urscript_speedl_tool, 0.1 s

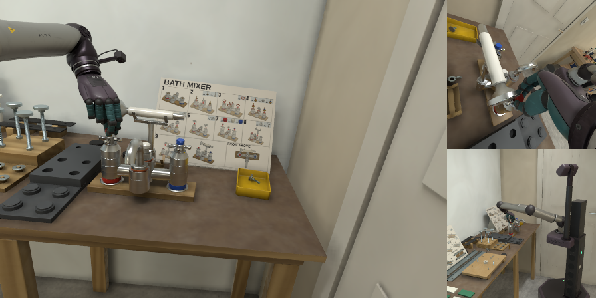R -263 239 659, 7 100 1, 71 -4 -70, 12, tips 15 32 124, 23 58 125, 5 59 126, -10 41 57, -22 41 52. Base. Camera 407, 4 36 93, 99 -12 0

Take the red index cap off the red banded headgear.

speedl(in_tool([0.001, -0.001, -0.017, 0.00, 0.00, 0.00]), a=5)
rq_move(255)
set_thumb([0.000, 0.000, 0.000])
set_index([0.000, 0.000, 0.000])
set_middle([0.000, 0.000, 0.000])
set_ring([0.000, 0.000, 0.000])
set_little([0.000, 0.000, 0.000])
set_base([0.000, 0.000, 0.00])
